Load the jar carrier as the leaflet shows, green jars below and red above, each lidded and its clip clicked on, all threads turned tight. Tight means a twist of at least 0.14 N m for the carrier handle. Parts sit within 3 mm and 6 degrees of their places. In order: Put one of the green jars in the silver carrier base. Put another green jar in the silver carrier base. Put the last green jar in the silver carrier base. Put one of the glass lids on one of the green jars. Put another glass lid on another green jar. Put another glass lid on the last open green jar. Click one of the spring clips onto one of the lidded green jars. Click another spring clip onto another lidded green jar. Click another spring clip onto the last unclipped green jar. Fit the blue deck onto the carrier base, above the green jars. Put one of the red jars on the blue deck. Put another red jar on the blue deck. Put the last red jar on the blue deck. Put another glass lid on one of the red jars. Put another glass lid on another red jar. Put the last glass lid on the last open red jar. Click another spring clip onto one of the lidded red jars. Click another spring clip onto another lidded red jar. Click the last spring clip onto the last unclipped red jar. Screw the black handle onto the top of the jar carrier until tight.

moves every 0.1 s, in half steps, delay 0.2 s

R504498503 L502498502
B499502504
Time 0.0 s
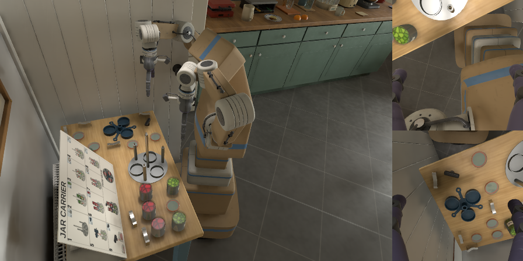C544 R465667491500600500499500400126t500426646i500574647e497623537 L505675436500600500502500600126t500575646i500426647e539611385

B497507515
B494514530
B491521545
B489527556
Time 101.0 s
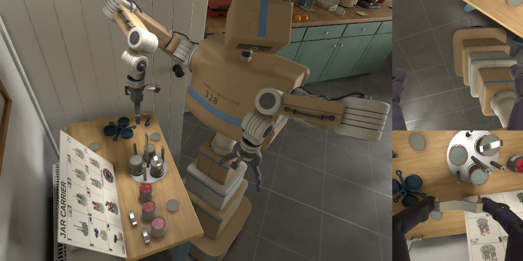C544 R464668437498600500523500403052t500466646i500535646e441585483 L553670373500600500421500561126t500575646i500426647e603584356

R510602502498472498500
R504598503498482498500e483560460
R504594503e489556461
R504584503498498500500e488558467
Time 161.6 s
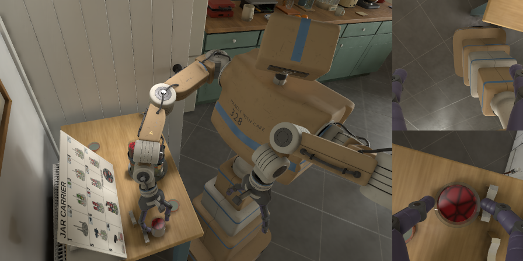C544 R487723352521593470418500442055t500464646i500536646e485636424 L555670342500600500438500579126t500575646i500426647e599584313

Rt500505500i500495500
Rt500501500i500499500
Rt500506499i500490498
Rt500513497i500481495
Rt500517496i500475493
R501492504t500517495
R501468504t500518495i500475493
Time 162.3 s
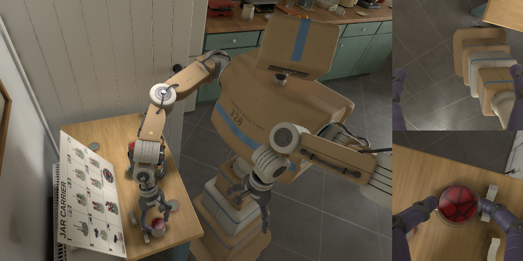C544 R487723352521593470418500442046t500468646i500531646e485636424 L555670342500600500438500579126t500575646i500426647e599584313

R501438504
R501412506e484440507
R503398505
R501392504
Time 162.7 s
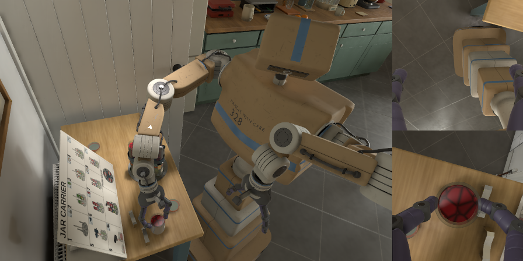C544 R488711352521593469418500443046t500469646i500531646e482629426 L555670342500600500438500579126t500575646i500426647e599584313

R503390505
R504394513
R506396521500498498500
R509402540500496498500
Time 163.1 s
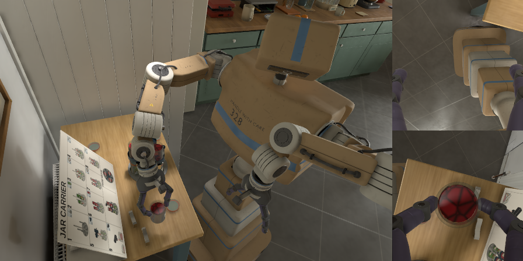C544 R488686354521593469418499442046t500469646i500531646e480615429 L555670342500600500438500579126t500575646i500426647e599584313

R513414561500496500500e476446553
R514430580500496500500
R512444594500494498500
R508460601502494498500
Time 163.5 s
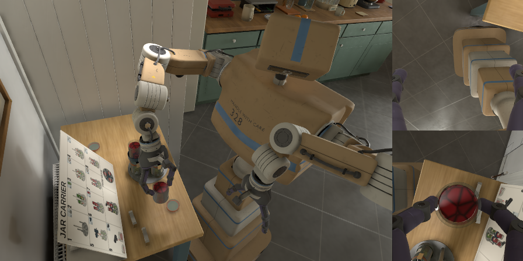C544 R490671364521593469419499441046t500469646i500531646e475604441 L555670342500600500438500579126t500575646i500426647e599584313

R504472602502494498500
R497480605500494498500e473490593
R493486608502494498500e480488600
R487490607502494498500e486496599
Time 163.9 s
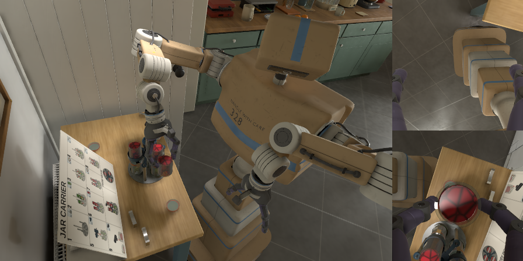C544 R490664389523593470422499437046t500469646i500531646e467602461 L555670342500600500438500579126t500575646i500426647e599584313

R479492608502494498500e492502598
R471492603502494498500e503494596
R468492598502494498500e510494591
R462490597502494498500e517494586
